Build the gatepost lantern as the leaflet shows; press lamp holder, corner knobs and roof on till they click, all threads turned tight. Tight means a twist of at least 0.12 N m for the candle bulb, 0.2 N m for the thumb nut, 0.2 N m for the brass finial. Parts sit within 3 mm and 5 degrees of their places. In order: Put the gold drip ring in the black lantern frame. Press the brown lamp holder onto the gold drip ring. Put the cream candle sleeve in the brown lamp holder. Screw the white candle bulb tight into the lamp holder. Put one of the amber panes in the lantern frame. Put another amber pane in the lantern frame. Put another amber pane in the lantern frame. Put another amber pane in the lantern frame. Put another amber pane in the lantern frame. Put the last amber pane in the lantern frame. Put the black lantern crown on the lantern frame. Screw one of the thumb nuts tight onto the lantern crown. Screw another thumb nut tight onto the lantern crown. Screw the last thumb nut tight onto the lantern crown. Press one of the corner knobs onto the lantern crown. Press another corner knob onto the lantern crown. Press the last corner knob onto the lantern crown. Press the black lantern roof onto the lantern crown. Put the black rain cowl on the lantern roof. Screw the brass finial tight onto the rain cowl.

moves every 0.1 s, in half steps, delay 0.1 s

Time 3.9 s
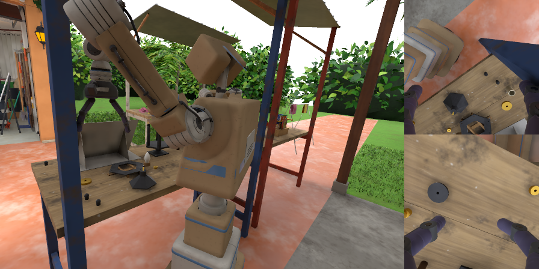C514 R508591565500600500461500408068t500457646i500542647e558514576 L427542405501600500402501480126t500572647i500426647e451476356

R499456496e500460500 L496456493t500519490e503456505
R501458496e500462500 L496456491t500519490e503458505
R501466496e500466500 L494462491t500519490e499460504
R501478498e501474502 L494474491t500520490e496470501
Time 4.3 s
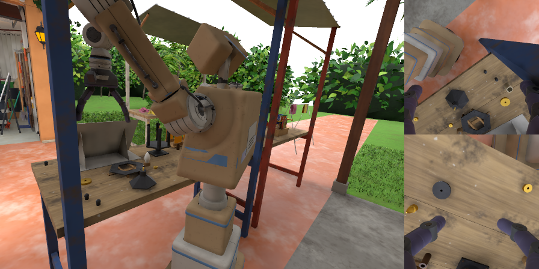C514 R508583565500600500461500408068t500457646i500542647e558504576 L427534405501600500402501481126t500572646i500426647e451468356

Le499484502
R501496496
hold
L494494491
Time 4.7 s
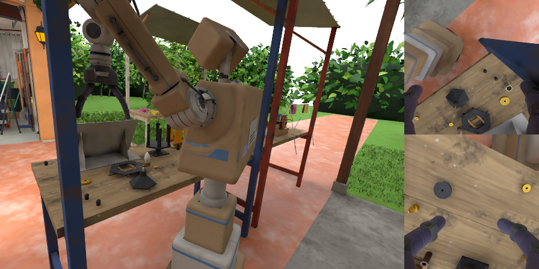C514 R508581565500600500461500408068t500457646i500542647e557501576 L427532405501600500402501481126t500573647i500426647e451464355

hold
B500500502
B501500508
Lt500520489 B503501517
B504502525
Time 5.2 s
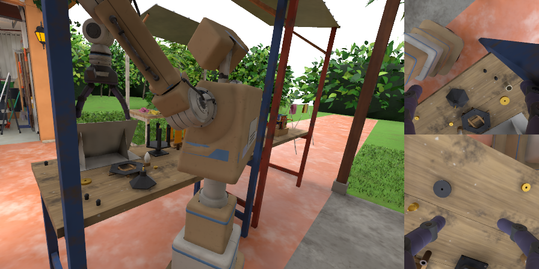C514 R507581565500600500462500407068t500457646i500542647e556501576 L427532405501600501402501481126t500573647i500426647e451464355

L494498477499490502500t500521489 B505502533
L492500471 B507502541
Lt500529486 B508503549
Lt500502499 B509504554
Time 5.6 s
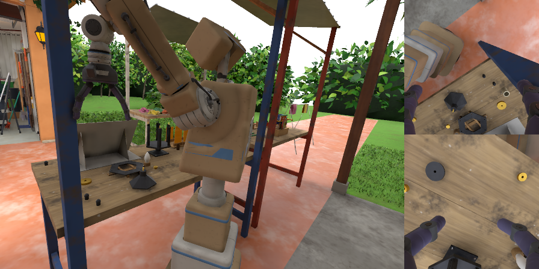C514 R493581563500600500471500404068t500457646i500542647e539500579 L429532395500600500404500473126t500582643i500426647e458464347

Lt500486508 B510504561
R506502509 Lt500484509 B510504566
B511504572
B512504576
